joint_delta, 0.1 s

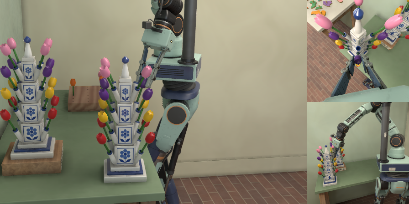R joints -59 31 52 109 -65 46 70, 18 566 310, 22 42 -88, 96 -24 12, 25. Torso joints 425. Base. Camera -264 1878 643, 18 -94 -29, -98 -19 3

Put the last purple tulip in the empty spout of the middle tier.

R500500500500500500500517 B500500500
